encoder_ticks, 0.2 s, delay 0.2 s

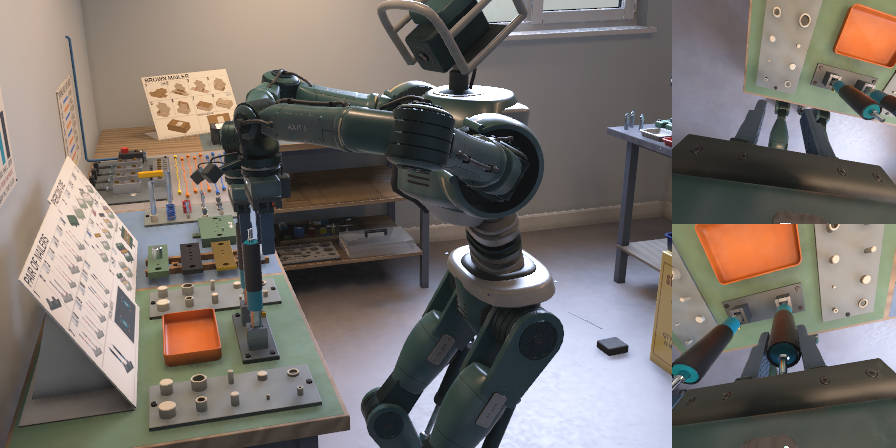R joints 104 21 -103 93 -77 81 -111, 461 -52 981, 1 0 -100, 1 -100 0, 33. L joints 121 44 -110 102 112 -88 54, 448 203 1061, 0 0 -100, 2 -100 0, 45. Torso joints 384. Base. Camera 581 1391 1498, -20 -92 -33, -98 22 -3
3236,2290,872,3108,1168,2974,784,33,3419,2553,797,3206,3317,1045,2664,45,384,0,0,2048

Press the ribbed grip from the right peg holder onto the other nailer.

3217,2288,861,3104,1155,2959,782,0,3417,2549,796,3199,3319,1044,2659,45,383,0,0,2048
